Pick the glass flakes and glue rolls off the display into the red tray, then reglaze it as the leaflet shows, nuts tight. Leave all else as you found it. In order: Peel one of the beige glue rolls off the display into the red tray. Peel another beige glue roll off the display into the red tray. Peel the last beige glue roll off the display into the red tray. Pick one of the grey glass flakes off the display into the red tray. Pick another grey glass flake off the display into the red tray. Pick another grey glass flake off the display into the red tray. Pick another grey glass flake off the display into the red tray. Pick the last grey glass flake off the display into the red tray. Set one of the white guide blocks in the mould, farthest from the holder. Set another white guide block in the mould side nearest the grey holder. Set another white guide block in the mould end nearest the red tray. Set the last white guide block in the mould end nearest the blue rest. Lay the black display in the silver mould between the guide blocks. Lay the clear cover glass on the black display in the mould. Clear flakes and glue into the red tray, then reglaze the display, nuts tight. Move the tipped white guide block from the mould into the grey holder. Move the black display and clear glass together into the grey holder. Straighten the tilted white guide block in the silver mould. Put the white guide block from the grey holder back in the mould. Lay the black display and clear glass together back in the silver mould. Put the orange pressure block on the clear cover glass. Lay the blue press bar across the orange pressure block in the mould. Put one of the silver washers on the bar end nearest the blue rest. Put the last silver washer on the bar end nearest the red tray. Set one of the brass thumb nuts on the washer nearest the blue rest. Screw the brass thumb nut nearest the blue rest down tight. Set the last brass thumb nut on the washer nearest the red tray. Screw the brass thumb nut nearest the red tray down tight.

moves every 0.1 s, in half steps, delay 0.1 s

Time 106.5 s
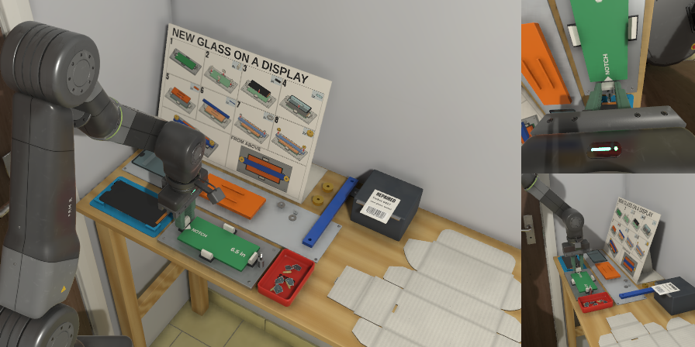C544 R464758475494599511446506416023e431625426

hold
hold
hold
R499506498
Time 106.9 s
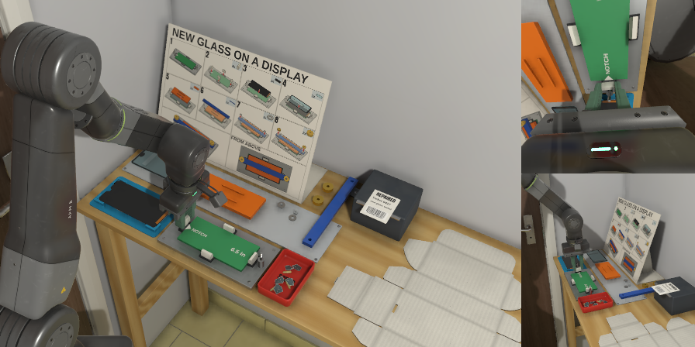C544 R464758475493599513446507416023e431625426

R499510498
R500508496
R500502493497500499500
R499504494490500494500
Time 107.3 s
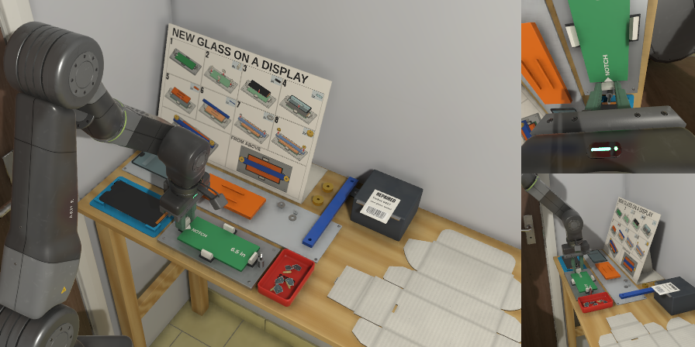C544 R464759474492599512446506416023e432626427

R499502498484500488500
R499502498482500490500
R498502501486500492500
R498504501493500495500
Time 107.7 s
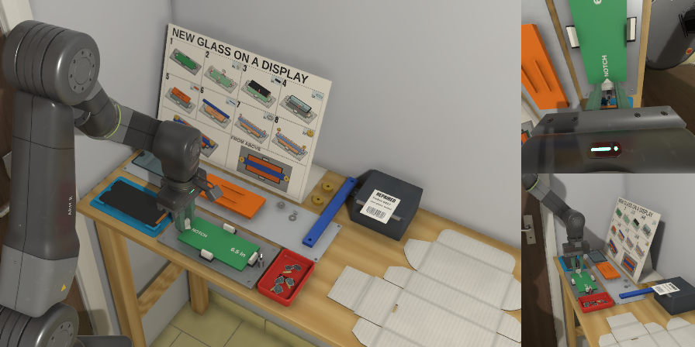C544 R464760474500600500447500415023e430627431

R498504501
hold
hold
R499498498
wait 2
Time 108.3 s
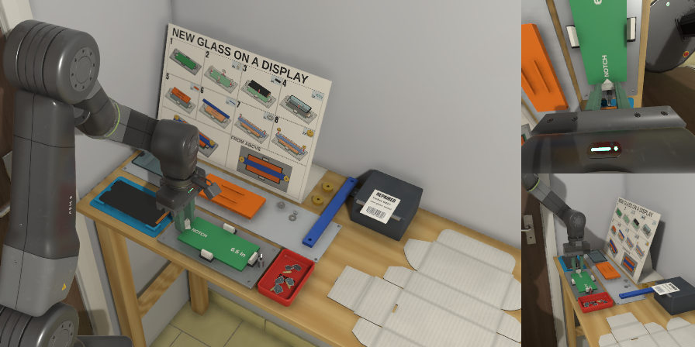C544 R464760474500600499447499415023e429627431

hold
R499500498500500500510
R499500498500500500508
hold
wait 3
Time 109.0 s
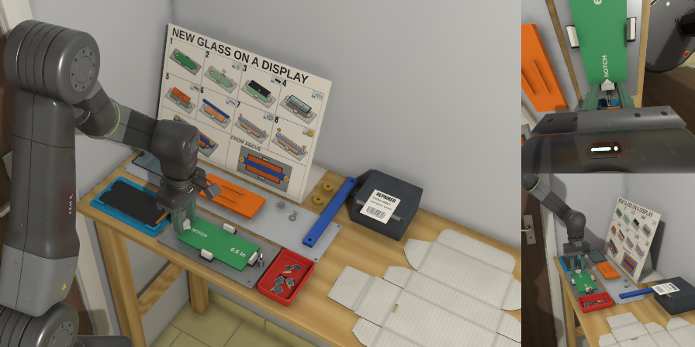C544 R464760474500600499447499416031e429627432

R497492499
R497476502
R483466510500500500540
R453470527500500500540
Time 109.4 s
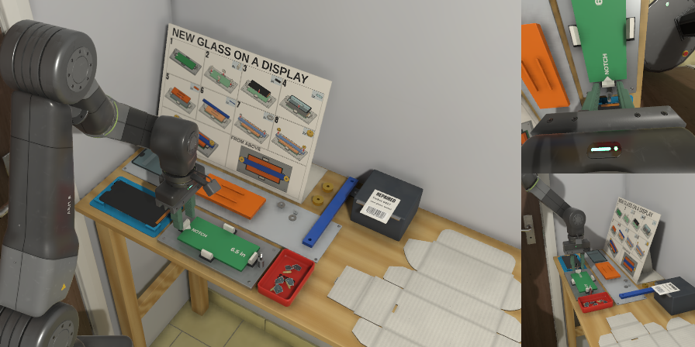C544 R462756475500600499446499416031e428626429

R429480541503498501540
R417490548503498501540
R421500546501498502530
R438514536
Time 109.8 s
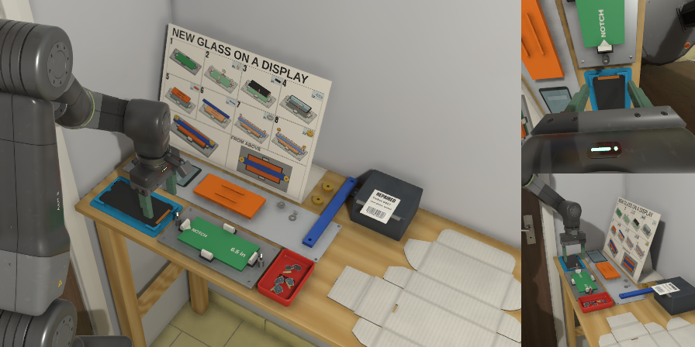C544 R446754485500600500448500415071e420625431

R462518522
R482512508
R496502500
hold
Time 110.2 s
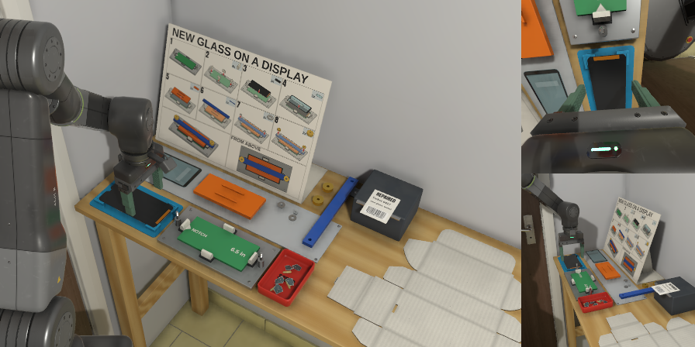C544 R441757489500600500448500415086e418627434

hold
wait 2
R501514497
R501528497
R499530498
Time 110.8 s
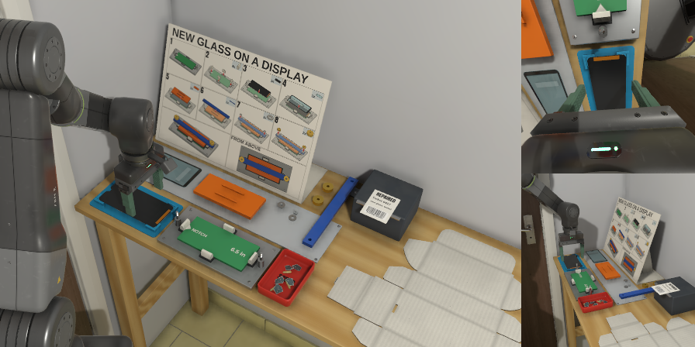C544 R441759488500600500448500415086e418628436

R498524497
R498514497
R501506497
hold
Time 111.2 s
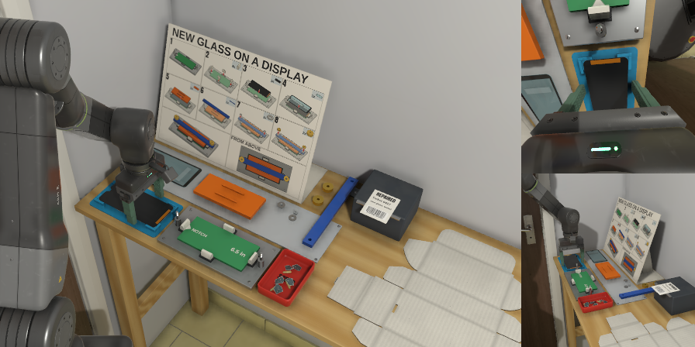C544 R441763488500600500448500415086e418630439

hold
R499498498502500499485
hold
hold
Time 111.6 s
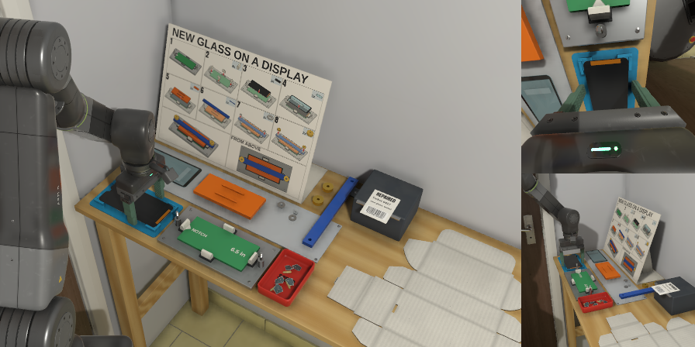C544 R441764488500600500448500415086e418630439

hold
hold
R499500498
hold
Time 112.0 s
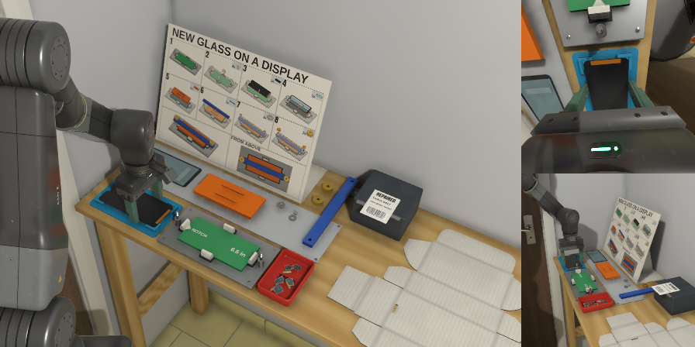C544 R441764488500600501448500415073e418630439

R499500498500500500497
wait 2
R499484498
R504466495
R521442485
R542430473
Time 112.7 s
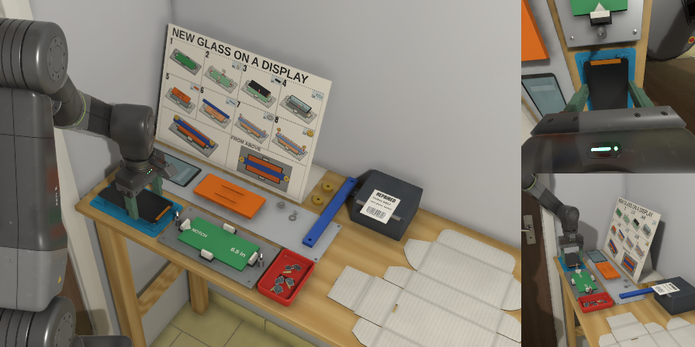C544 R443757487500600500448500415073e418627433

R564442458
R583466447
R592484444
R593494441
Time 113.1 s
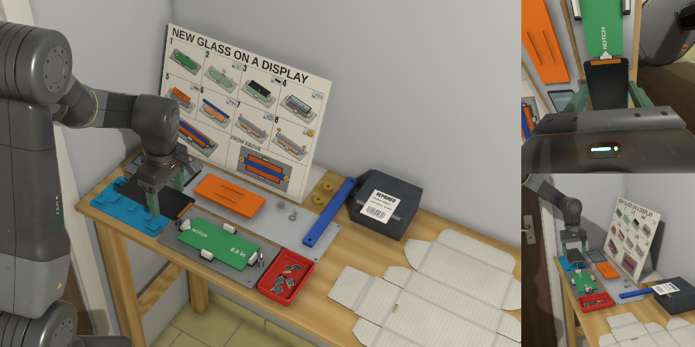C544 R460748477500600501448500415073e425623423

R593498441
R593502441
R592512444
R585524448
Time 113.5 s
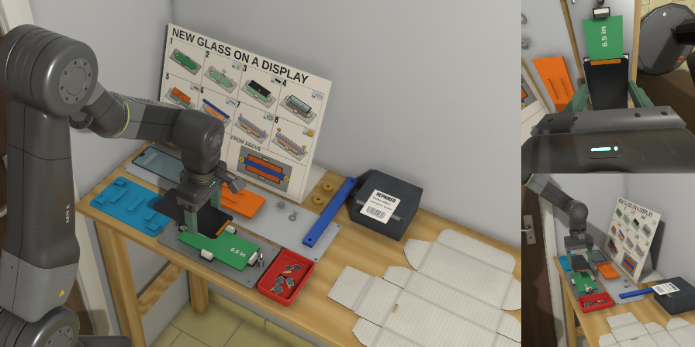C544 R480749464499600501448500415073e434623420

R558540464
R528548481
R508534493
hold
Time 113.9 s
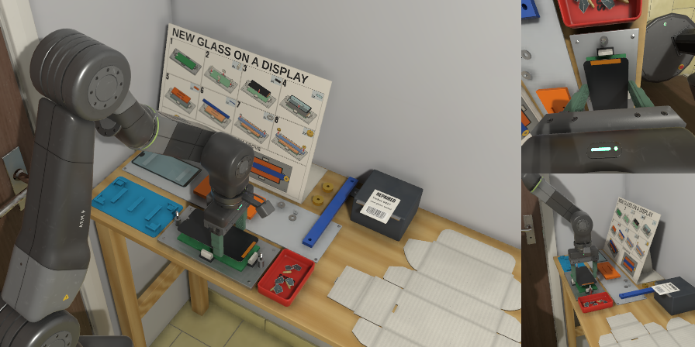C544 R489757459500600501448500415073e442627424

hold
hold
R499502498500498500500
R499506498
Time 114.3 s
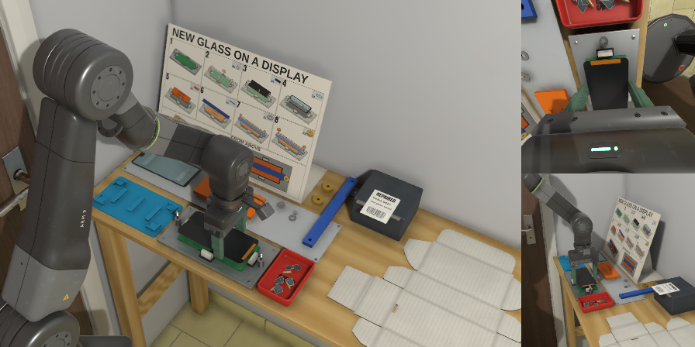C544 R489758459500600500448500414073e442627424

R497508499
R497510499
R499512498
R499512498
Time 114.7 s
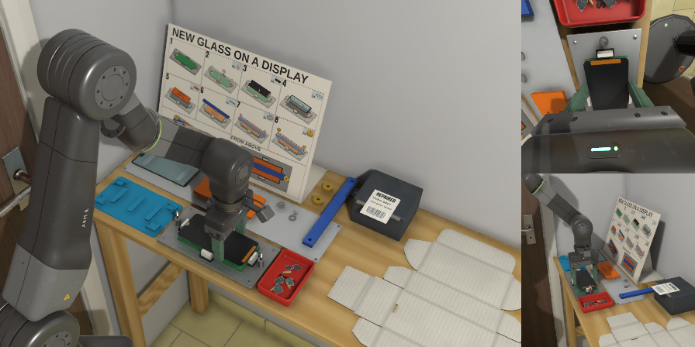C544 R489760459500600500449500414073e443628426

R497508499
R497504499502500499511
hold
hold
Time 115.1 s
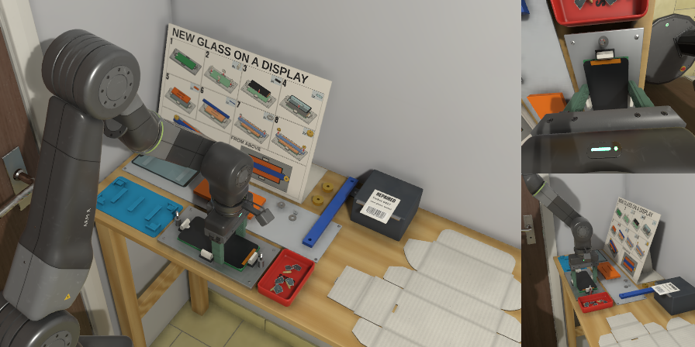C544 R489761459500600501449501414073e444629426

hold
hold
hold
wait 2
R496476505
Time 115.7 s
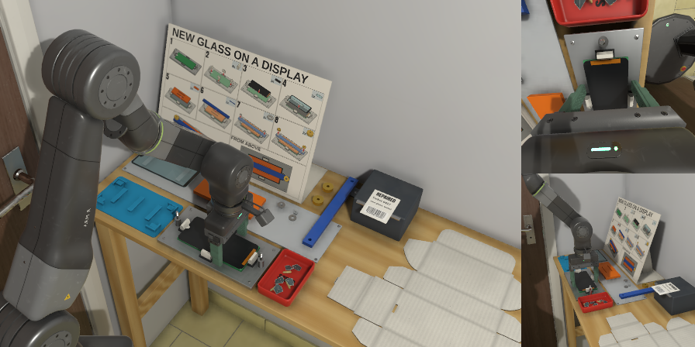C544 R489762459500600501449501414084e444629426

R488458516
R472464547
R455480577
R446492594498500501500
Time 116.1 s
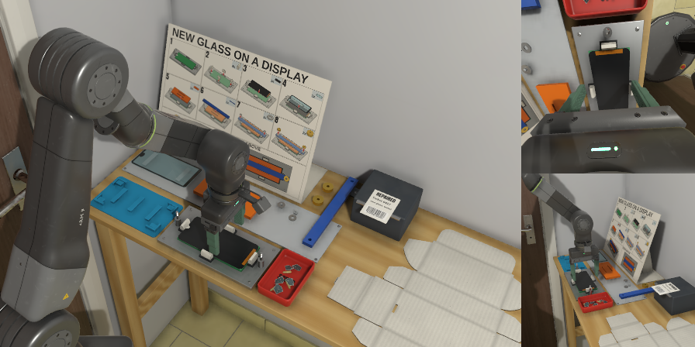C544 R485755466500600501449501414084e438627427

R444498595
R444500595
R446500594
R446500594500502500500
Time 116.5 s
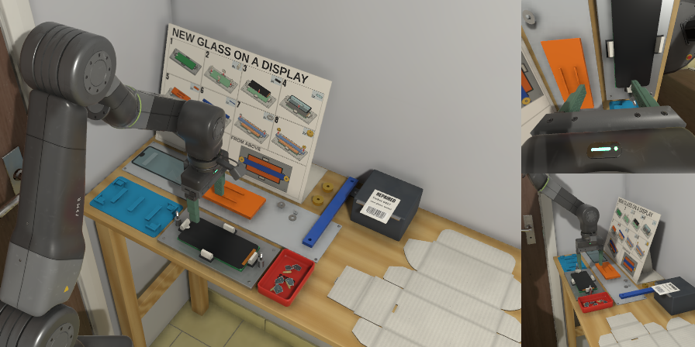C544 R473755488500600500449500414084e432631437

R443498593
R443498593
R449500590
R457506574
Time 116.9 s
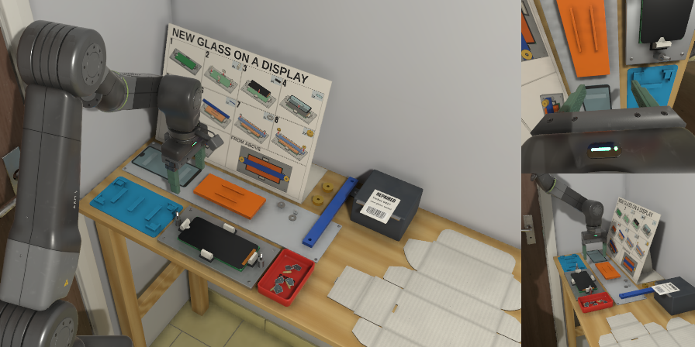C544 R461755509500600499448500415084e427637448

R469510553
R484506528
hold
R499498498
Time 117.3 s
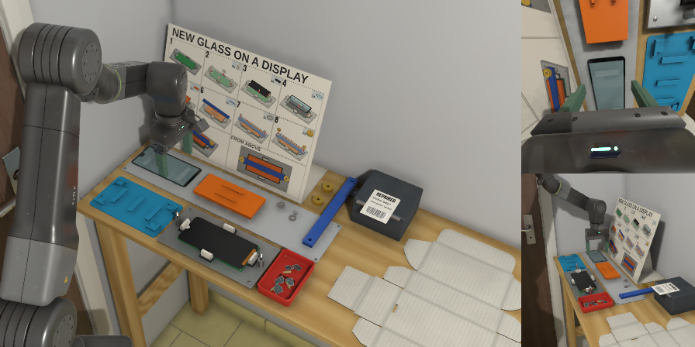C544 R455756519500600499448500415084e425640453

hold
R499502498
R498514497
R498524497
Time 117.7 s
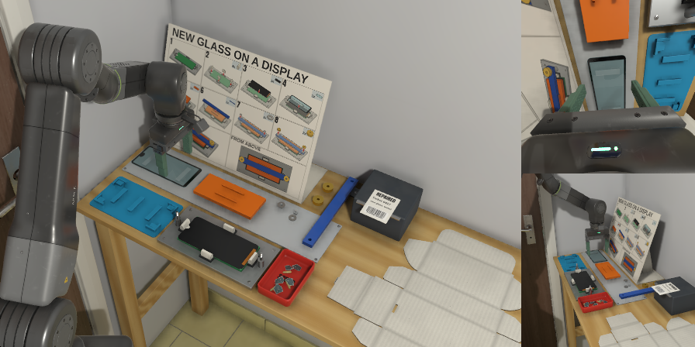C544 R455757519500600500448500415084e425641453

R499528498
R499524498
R501514497
R499504498
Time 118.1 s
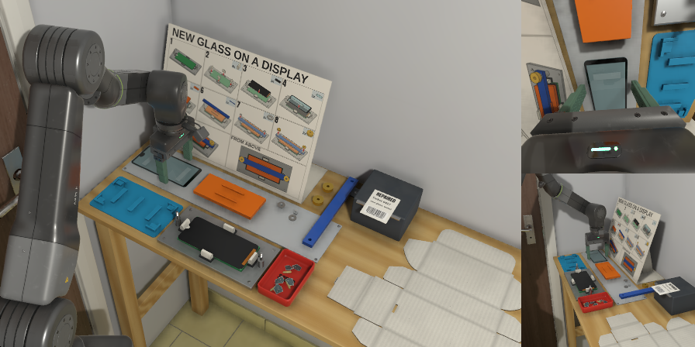C544 R455763519500600500448500415084e426643456

R499500498
R499500498500500500486
hold
hold
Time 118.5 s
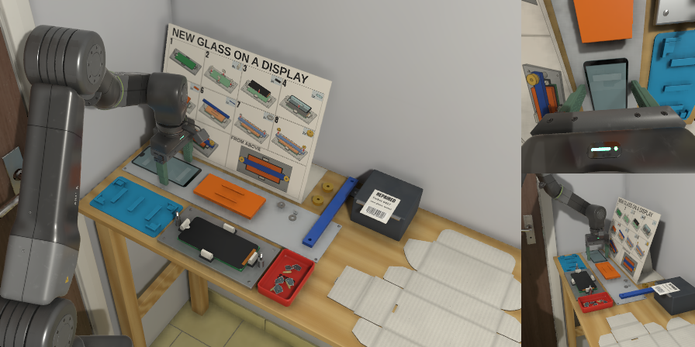C544 R455763519500600500448500415084e426643456

hold
hold
hold
R499484498
R501466495
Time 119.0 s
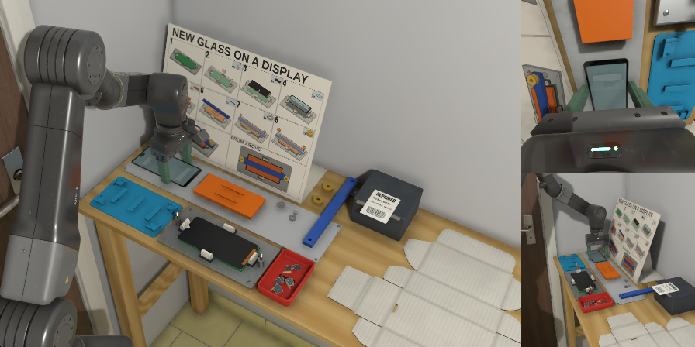C544 R455762519500600500448500415073e426643455

R513446474
R526438450
R539454428
R547476414
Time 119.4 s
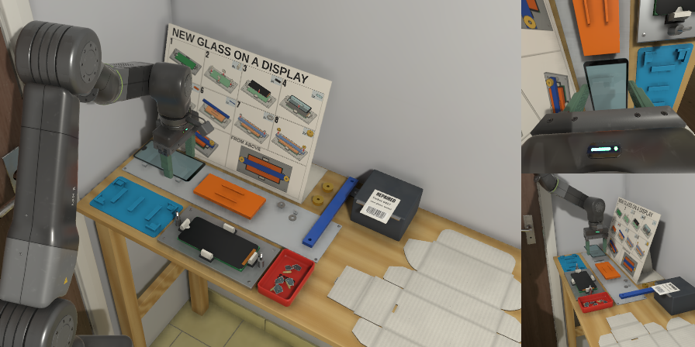C544 R461751509500600500448500415073e427635445

R549490406
R550496404
R553498404
R553498404
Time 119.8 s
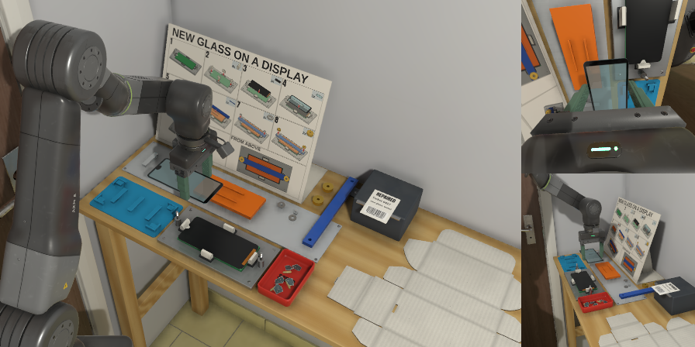C544 R472750489500600500448500415073e432629434

R551500405
R551500405
R551504405
R547514410
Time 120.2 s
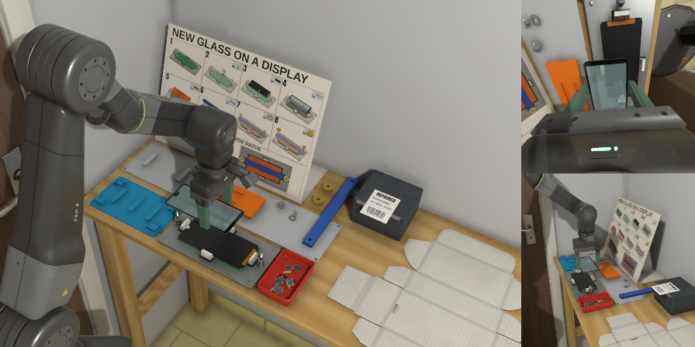C544 R484751468500600500448500415073e437626424

R531530438
R516540468
R506528490
hold
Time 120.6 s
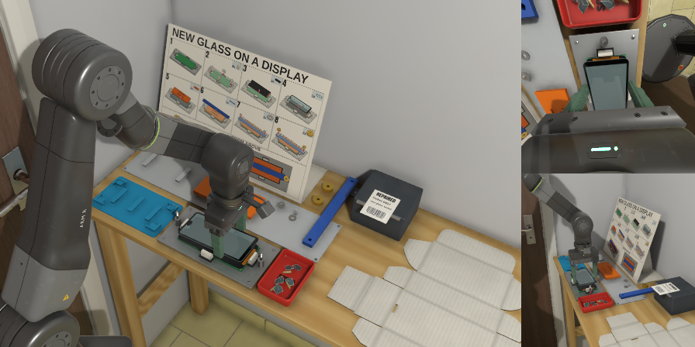C544 R489758459500600500448500415073e442627424

R497498499
hold
hold
R497500499500498500500
R499500498500496500500
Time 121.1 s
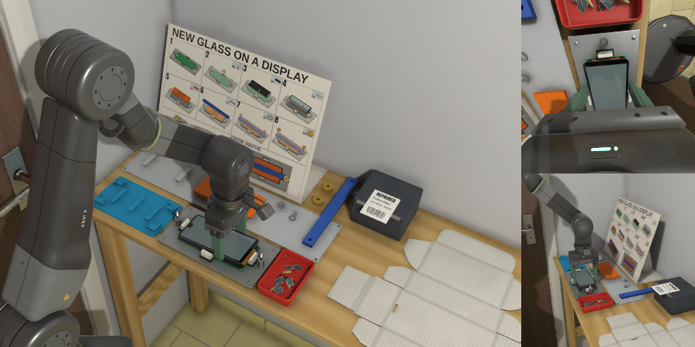C544 R489758459500600500448500414073e442627424

R499502498
R499504498
R497510499
R497514499
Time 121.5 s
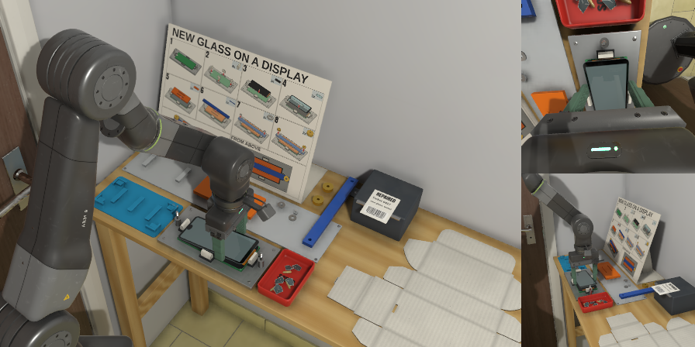C544 R489759459500600500449500414073e443628425

R497510499
R499504498500500500510
hold
hold
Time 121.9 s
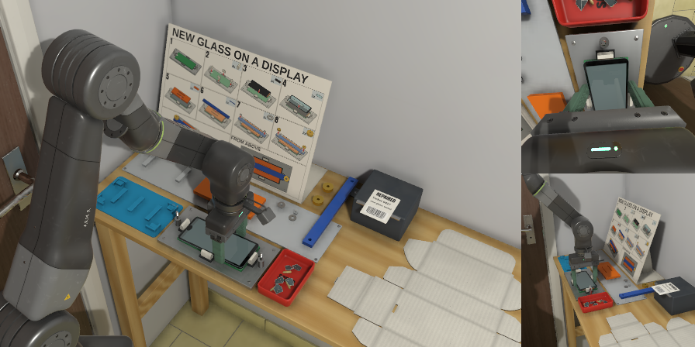C544 R489761459499600500449500414073e444629426

hold
hold
hold
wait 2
R498482501
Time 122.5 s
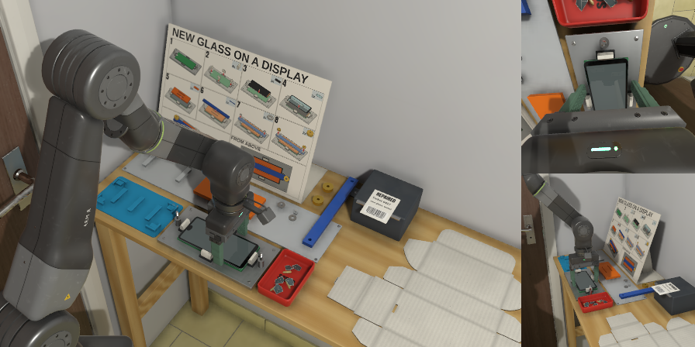C544 R489761459500600500449499414083e444629426

R499464510502500499496
R502460536
R508470565
R510484584
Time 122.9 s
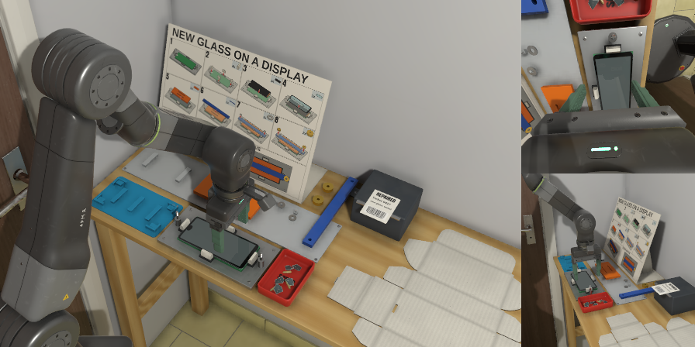C544 R490754467500600500449500414079e441628426

R511494591
R511498591500502500500
R510500589
R508506569
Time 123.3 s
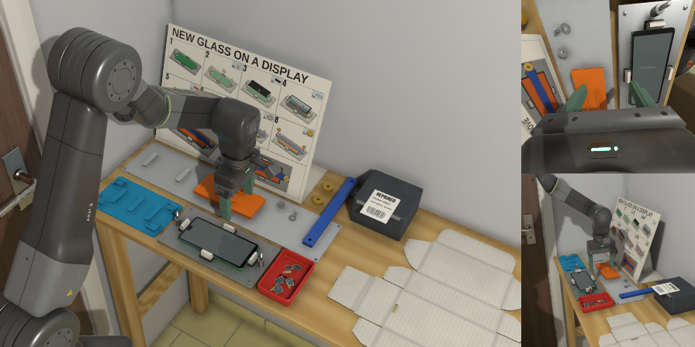C544 R493753487500600500449499414079e443634437

R505510548
R501508522
hold
hold
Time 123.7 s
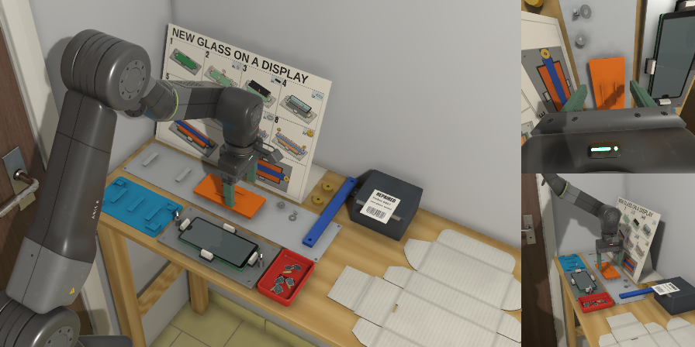C544 R494755494500600500449500414079e445637442

hold
hold
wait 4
R496512498502502499500
R496526498
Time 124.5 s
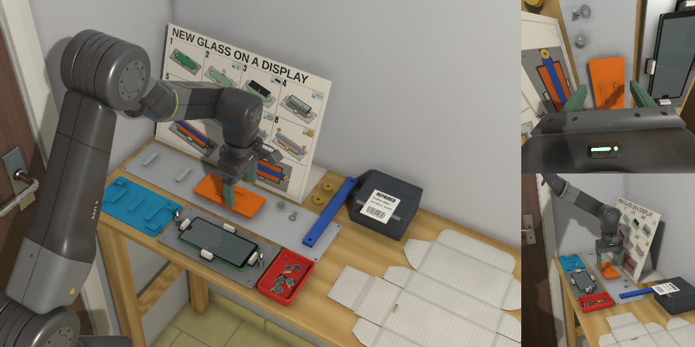C544 R494756494500600500448500414079e445638442

R496530498
R497524499
R497514499
hold
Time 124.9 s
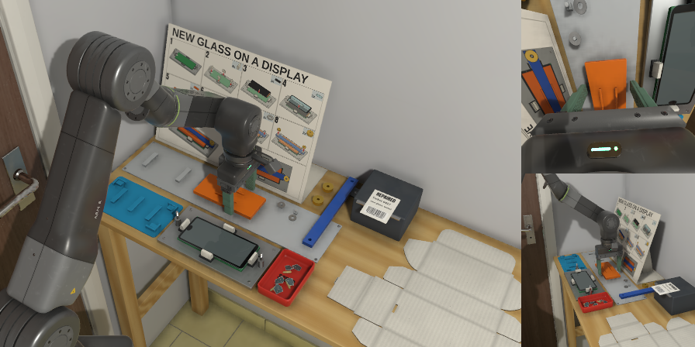C544 R493762494500600501448501415079e446640444

hold
R499498498
R499500498500500500460
R499500498500500500460
R498498497500500500460
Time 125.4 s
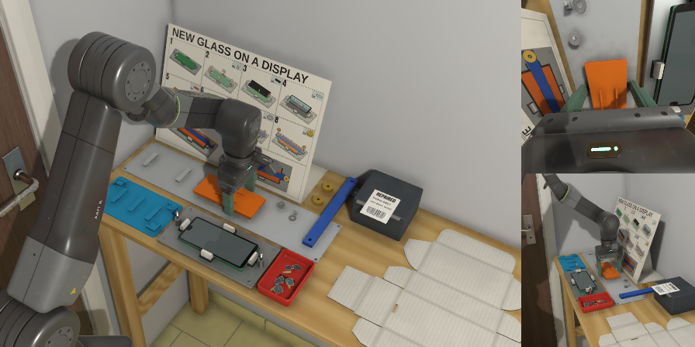C544 R493762494500600501448500415079e446640445

R498496497500500500460
R497496499500500500490
R497498499500500500490
R499498498500500500490
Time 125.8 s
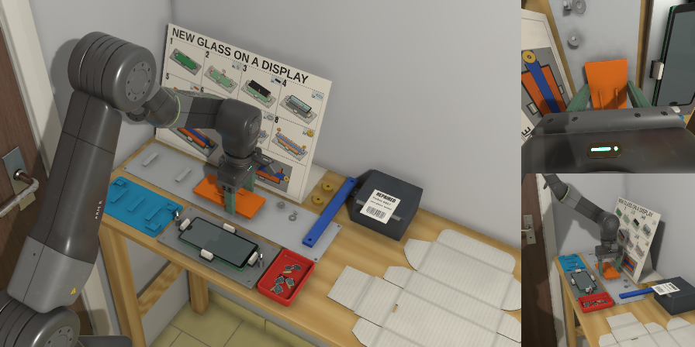C544 R493762494500600500448500415067e446640445

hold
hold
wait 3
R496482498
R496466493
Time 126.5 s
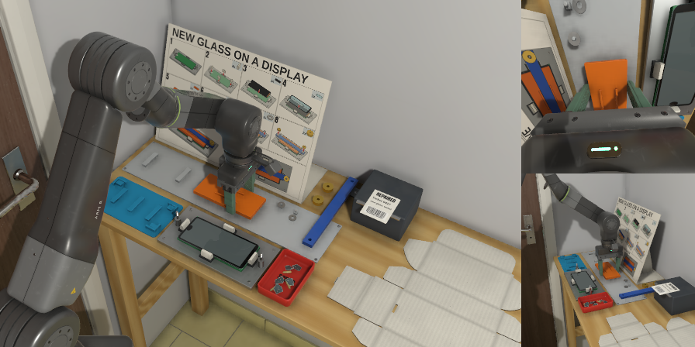C544 R493761494500600500448500415067e446640444

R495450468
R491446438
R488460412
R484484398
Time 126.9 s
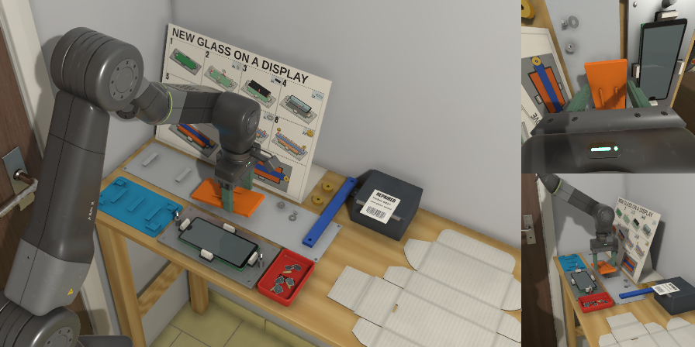C544 R492751482500600501448501415068e442631433

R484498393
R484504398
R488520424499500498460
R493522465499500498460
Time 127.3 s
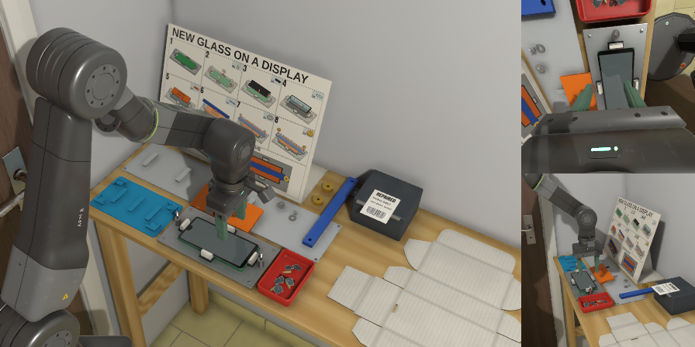C544 R489753461500600501448501415057e440626422

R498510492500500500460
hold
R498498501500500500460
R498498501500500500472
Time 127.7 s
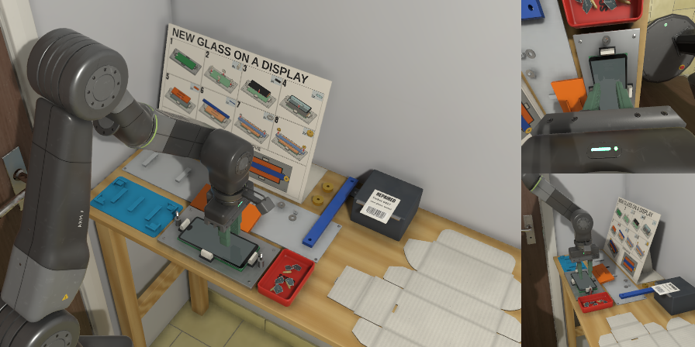C544 R489754460500600501448501415017e440626423

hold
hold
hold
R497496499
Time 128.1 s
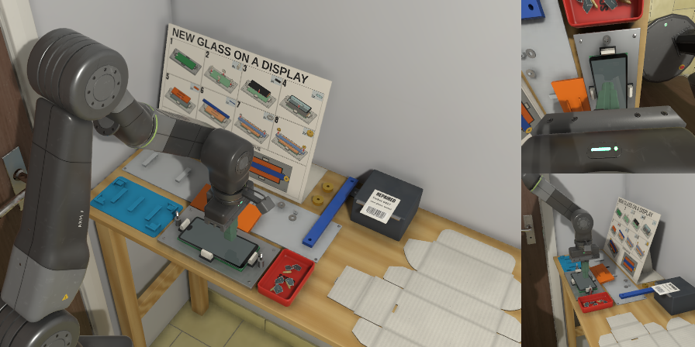C544 R489754460500600501448501415000e440626423

R499482505503500498500
R501470518507500496540
R504472546508500493540
R506484573511500491540
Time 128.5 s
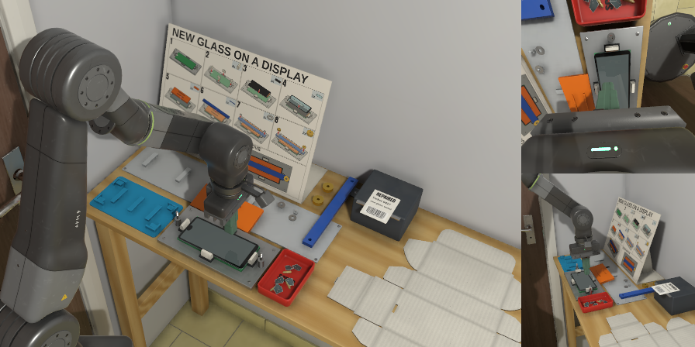C544 R490749466503600505448506415007e438625421

R506500585513500490540
R506508582514500492540
R507520559512500493532
R506526534509502495500
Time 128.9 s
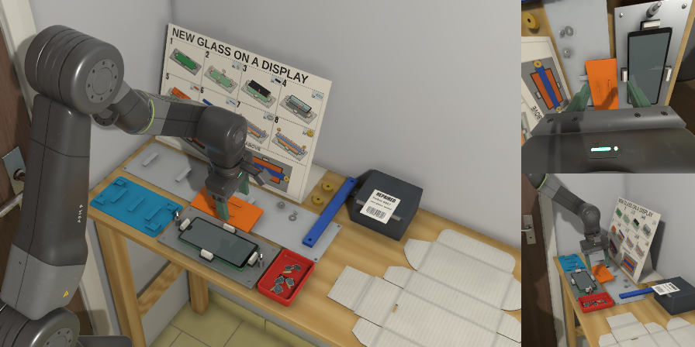C544 R491752482509599514449517416080e439628429

R501518513505500497500
hold
hold
hold
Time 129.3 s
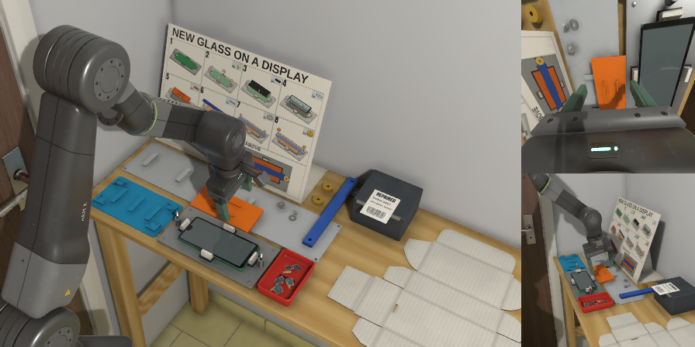C544 R492754484510598516449519416080e439629431

R499514498
R500528500
R500530500
R501530502
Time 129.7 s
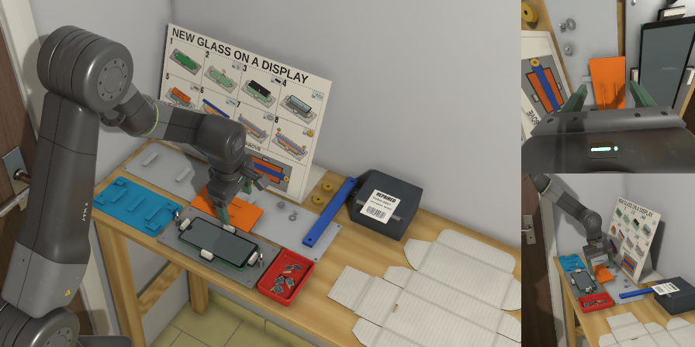C544 R492756484510598515449518416079e441630433

R502532503503500501500
R502532503504500500460
R502532503505500497460
R502532503507500496460
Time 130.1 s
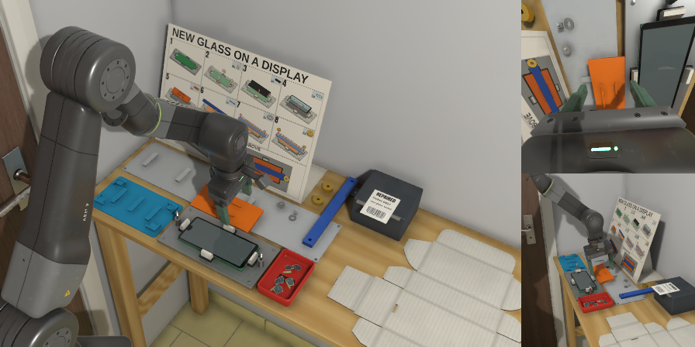C544 R492757484508599512448515416079e441631434

hold
R504530507511500496460
R505518504510500497460
R499498498505500497461
